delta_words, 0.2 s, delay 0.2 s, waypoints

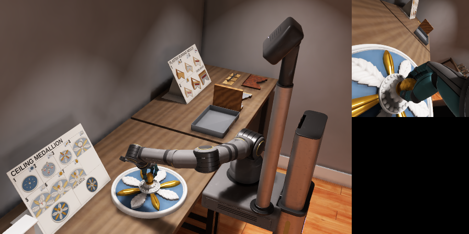R -79 1067 1376, 0 100 0, 59 0 81, 25, tips 12 20 104, 19 57 105, 3 58 105. Base. Camera 1146, 2 48 88, 100 -4 0

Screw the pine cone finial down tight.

R right 2 down 1 cw 56 close 15t502514496i499490497m500494498 B501500500
